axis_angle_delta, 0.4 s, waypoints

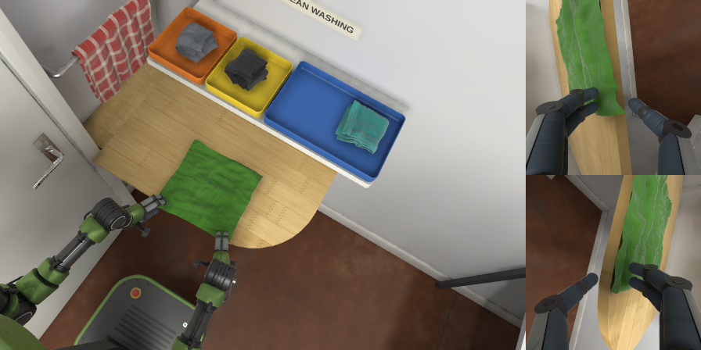R 462 -125 9, 68 39 -62, 53 31 79, 43, tips 0 -30 146, 12 29 146, -12 29 147. L 452 126 10, 74 -28 -61, -58 21 -79, 41, tips 0 30 146, 12 -29 147, -12 -29 147. Base. Camera 246 -245 1284, 37 9 -93, 50 -86 11

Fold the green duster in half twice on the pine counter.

right position: 0.2 0.1 -0.4; gripper: 5.0; thumb: 0.0 -0.3 0.0; index: 0.0 0.3 0.0; middle: 0.0 0.4 0.0
left position: 0.3 -0.1 -0.4; rotation: 0.28 0.39 0.88 0.2; gripper: 5.0; thumb: 0.0 0.4 0.0; index: 0.0 -0.4 0.0; middle: 0.0 -0.4 0.0
base: 0.0 0.0 0.0
